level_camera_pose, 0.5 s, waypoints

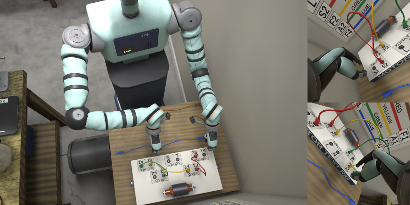R 19 1024 161, -17 98 -5, 23 -1 -97, 12, tips 13 22 104, 13 57 105, 5 36 62. L 268 1023 172, 2 100 -6, -25 6 97, 12, tips 13 -22 104, 13 -57 105, 5 -36 62. Base. Camera 2032, 2 94 35, 100 -2 0
R505756290483598495523499403012t500500500i500500500m500500500 L567756293502600494475506597012t500500500i500500500m500500500 B500500500

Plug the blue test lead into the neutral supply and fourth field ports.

R467774289448584485527500404013 L567774306552585509482501598013t500501501m499500500
